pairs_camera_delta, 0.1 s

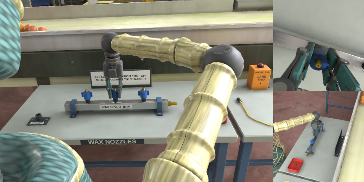R -98 6 1127, 3 89 46, 100 -2 -2, 28. Camera 623, -5 -89 -46

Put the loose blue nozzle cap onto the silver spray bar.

position x=+0 y=+1 z=+1 rotation rx=+0.7 ry=+23.5 rz=+12.2 grip=-28
